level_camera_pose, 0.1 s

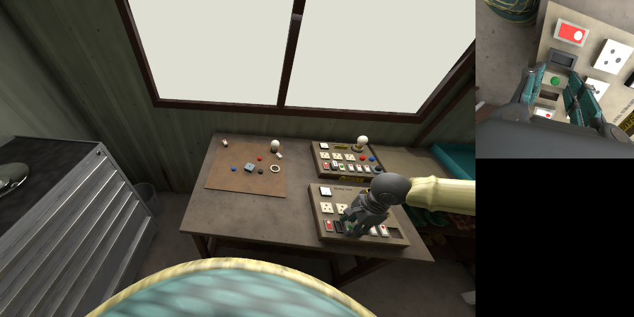R 410 623 281, 0 100 1, 10 -1 100, 44. Base. Camera 692, 0 70 71, 100 0 0
R603656320500600501510499600044 B500500500

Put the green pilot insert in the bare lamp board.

R602660320500600501510499600032
